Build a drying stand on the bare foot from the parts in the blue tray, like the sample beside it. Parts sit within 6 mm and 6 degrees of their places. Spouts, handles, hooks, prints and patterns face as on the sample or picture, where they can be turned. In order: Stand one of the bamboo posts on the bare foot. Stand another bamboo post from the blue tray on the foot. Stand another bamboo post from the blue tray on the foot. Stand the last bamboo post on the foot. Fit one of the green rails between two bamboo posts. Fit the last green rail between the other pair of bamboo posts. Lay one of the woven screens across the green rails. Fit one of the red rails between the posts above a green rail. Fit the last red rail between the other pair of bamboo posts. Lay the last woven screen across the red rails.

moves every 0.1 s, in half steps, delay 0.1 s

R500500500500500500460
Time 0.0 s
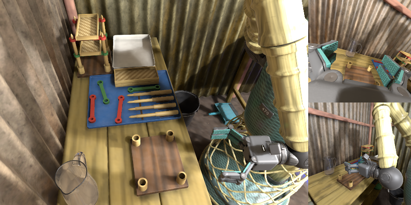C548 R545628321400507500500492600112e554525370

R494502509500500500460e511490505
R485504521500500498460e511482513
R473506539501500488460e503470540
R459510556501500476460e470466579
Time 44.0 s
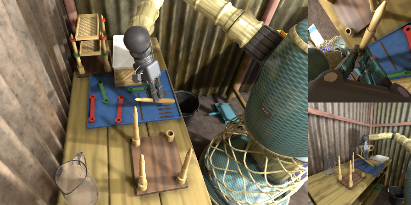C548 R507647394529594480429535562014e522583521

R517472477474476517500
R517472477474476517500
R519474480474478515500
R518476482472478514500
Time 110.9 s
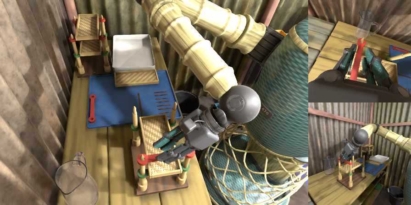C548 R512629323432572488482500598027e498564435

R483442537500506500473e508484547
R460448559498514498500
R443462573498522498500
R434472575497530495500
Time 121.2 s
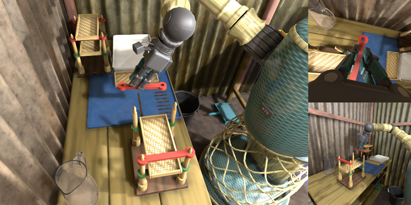C548 R493617381451587497492500600016e518561504

R547484447500488498500
R528502459
R512510474
R503510488
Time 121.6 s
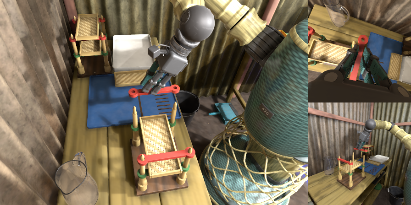C548 R501615372452587493484499599016e517556496

hold
hold
hold
R501508488500498500500
R503520476
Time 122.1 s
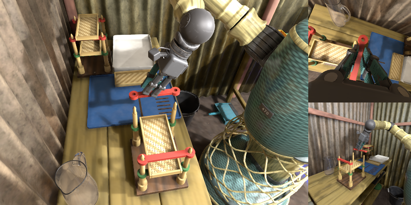C548 R501616371452587493484499599016e516556494

R504536472
R505546477498500500500
R503548488e481520485
R500544498e485524495
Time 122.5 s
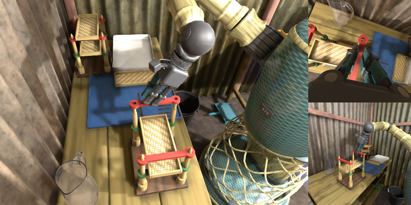C548 R502621366452587492483499599016e513556488

R500534502
R502522502
R502508500
hold
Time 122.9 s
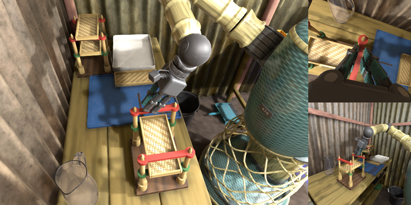C548 R502630366452587492483500599016e511560488

hold
R500504500500500500511
hold
hold
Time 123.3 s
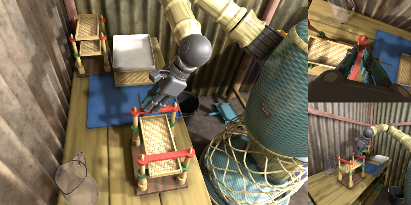C548 R502631366452587492483500599020e511560488

R500498498
hold
hold
hold
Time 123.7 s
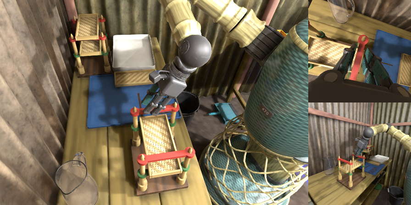C548 R502631366452587491483500599027e511560487

R504484501
R505470505
R504466528500500498500
R498476555501500496493
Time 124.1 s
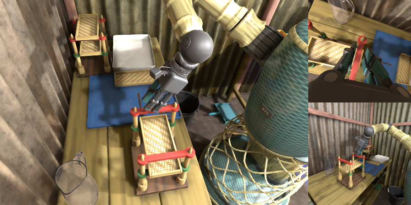C548 R503628366452587491483500599027e512559488

R487496583502500492500
R482514598503500486500e534558604
R479526602504500482500
R478532600504500480500
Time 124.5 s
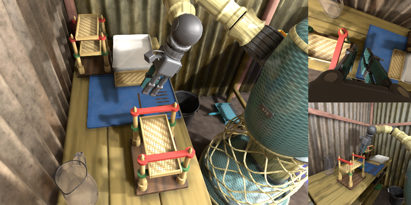C548 R500627385459591492483500599020e518565506

R480534600504500480500
R480534600504500480500
R480536600504502480500
R478536598505502479500
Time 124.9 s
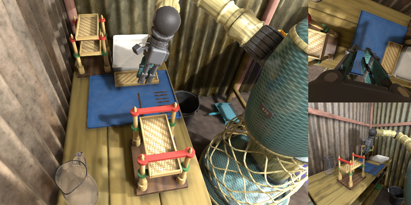C548 R496633404471595494483501598020e528580526

R478536598505500479500
R478536598504500480500
R480538598506502481500
R480540596506502481500
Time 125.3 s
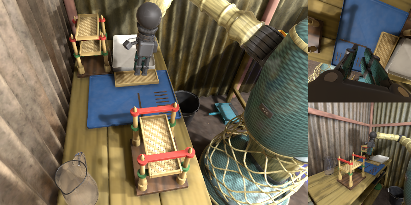C548 R490643428488599497483501599020e539593540

R479544594504500482500
R480550588503500486500
R485556564
R490558537
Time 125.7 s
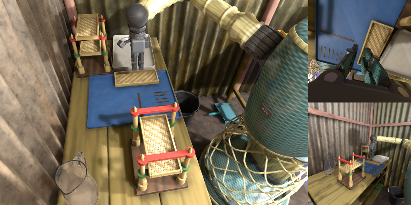C548 R486651446499600499483501599020e549604549

R495544515
R499528504502500500500
R500512498
R500504498
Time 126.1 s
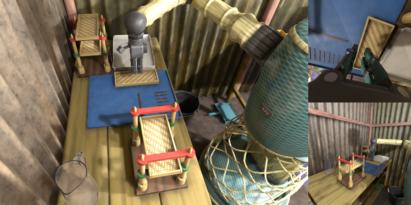C548 R485662451500600500484500599020e552609551

hold
hold
R500514498
R500530498
R502552498
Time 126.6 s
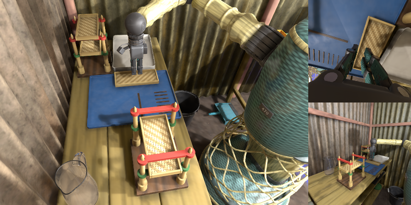C548 R485662451500600500484500599020e552609551

R502568498
R502568498
R500554498
R500538498
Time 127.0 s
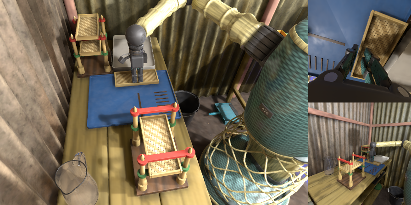C548 R485676451500600500484500599020e551610551

R500522498
R500510498502502500500
R500504498
R500500500500500500500
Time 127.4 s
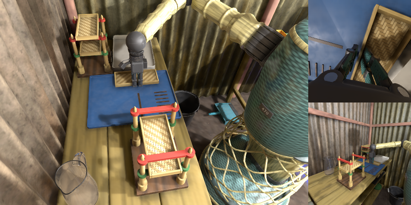C548 R485682451500600500484500599020e550610550

R502500500
hold
R500498498500500500480
hold
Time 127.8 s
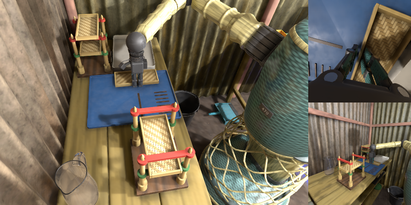C548 R485683451500600500484500599020e551611551

hold
hold
hold
hold
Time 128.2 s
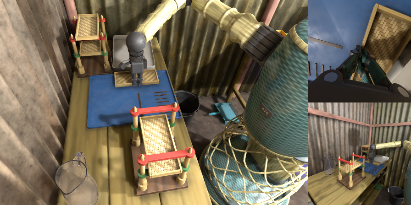C548 R485682451500600500484500599006e550611550

R500484500
R500466498
R504444491500498500500
R509426479500496500500
